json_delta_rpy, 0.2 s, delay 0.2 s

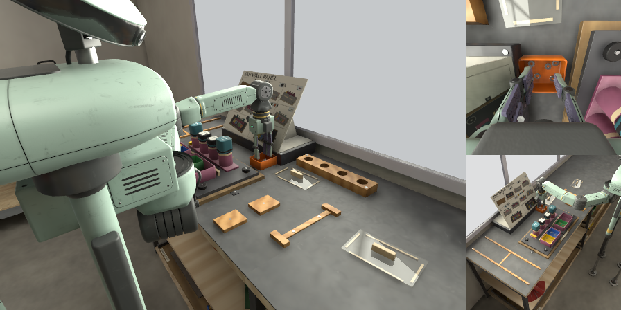R 722 308 54, 0 0 -100, -100 1 0, 40. Base. Camera 97 -482 514, 48 77 -42, 83 -55 -7

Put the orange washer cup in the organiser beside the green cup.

{"arm": {"position": {"x": 0.1, "y": 0.0, "z": -0.4}, "grip": 0.50}}
